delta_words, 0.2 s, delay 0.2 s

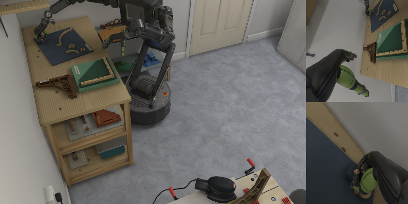R -902 1342 2050, -5 100 -4, -70 -6 -71, 6, tips 17 30 105, 18 60 108, 6 43 74, -10 40 66, -22 39 59. L -225 1009 1440, -32 91 -28, 85 14 -51, 96, tips 15 12 123, 21 -106 124, 4 -106 125, -13 -107 122, -28 -104 102. Base. Camera 1370, 0 71 71, 100 0 0

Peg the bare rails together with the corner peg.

R right 1 down 1 close 6t501506499i501494497m500500495r500500495l501500497 L right 0 B500500500
